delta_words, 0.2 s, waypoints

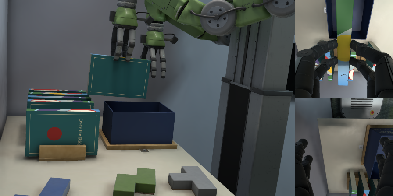R 31 167 1370, 0 100 0, 32 0 -95, 126, tips 18 -74 147, 18 74 147, -18 74 147, -18 -74 147. L -74 102 1159, -4 100 -2, 28 -1 -96, 17, tips 18 16 146, 18 -17 146, -18 -17 146, -18 16 146. Camera 372, 2 19 98, 100 -9 0

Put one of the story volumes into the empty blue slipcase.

R right 0 L right 34 away 35 tipaway 0 close 15t500474486i500537478m500537478r500464479
